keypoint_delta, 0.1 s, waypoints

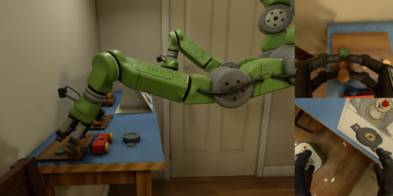R 87 169 994, -25 95 -16, -60 -2 80, 126, tips 18 -74 147, 18 74 147, -18 74 147, -18 -74 147. L -235 241 519, -54 84 3, 6 0 100, 11, tips 18 14 130, 18 -13 130, -18 -18 131, -18 18 131. Base. Camera 288, -1 23 97, 100 3 0

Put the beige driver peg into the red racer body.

R500500500499500500500500501i500500500r500500500 L500500499499501491500501513t500486488i500527479m500532476r500468477 B500500500
